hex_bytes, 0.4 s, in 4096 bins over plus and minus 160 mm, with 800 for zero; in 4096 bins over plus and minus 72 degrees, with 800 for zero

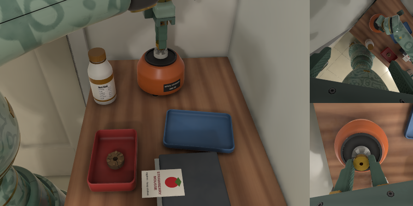R 11 387 649, 1 100 0, 21 0 -98, 28. L -129 -82 717, 6 100 4, 54 0 -84, 110. Camera 1339, -1 69 72, 100 1 0

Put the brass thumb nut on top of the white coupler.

7F68027ED800800800C9C800801800800800800000
